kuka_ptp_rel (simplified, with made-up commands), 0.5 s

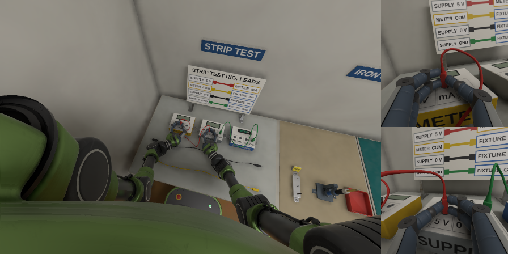R joints -24 4 42 138 -50 -63, 535 15 68, 97 24 -1, 24 -97 5, 5, tips 0 -10 144, 12 13 146, -12 12 146. L joints 17 -3 54 101 -64 -49, 535 198 70, 99 -12 -2, -12 -97 -21, 5, tips 0 9 143, 12 -15 145, -12 -11 147. Torso joints 719. Base. Camera 87 15 955, 45 12 -89, 26 -97 0

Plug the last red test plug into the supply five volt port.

R: PTP_REL {A1 -0.02, A2 -1.40, A3 3.35, A4 -0.94, A5 1.25, A6 1.42}
R: GRIP(0.0)
R: SET_thumb({thumb_x 0.0, thumb_y -3.7, thumb_z 3.3})
R: SET_index({index_x 0.0, index_y 2.7, index_z 2.0})
R: SET_middle({middle_x 0.0, middle_y 3.2, middle_z 2.2})
L: PTP_REL {A1 -0.14, A2 -1.00, A3 2.32, A4 -0.34, A5 0.05, A6 1.00}
L: GRIP(0.0)
